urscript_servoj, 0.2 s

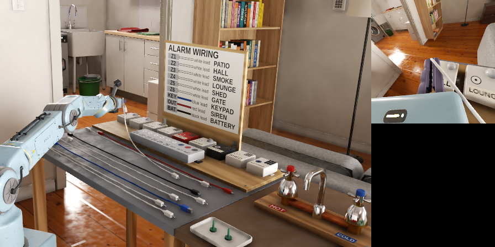R joints -6 73 -6 29 -125 14 -55, 973 41 896, 99 -11 -9, -11 -99 0, 3. Torso joints 356. Base. Camera -759 -726 1344, 93 25 -28, 27 -96 4
servoj([-0.1084, 1.2816, -0.1047, 0.5106, -2.1744, 0.2361, -0.9589])
rq_move(245)
set_torso([0.356])
set_base([0.000, 0.000, 0.0000])

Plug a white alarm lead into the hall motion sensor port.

servoj([-0.1103, 1.3055, -0.1191, 0.4718, -2.1047, 0.2257, -1.0110])
rq_move(255)
set_base([0.000, 0.000, -0.0002])
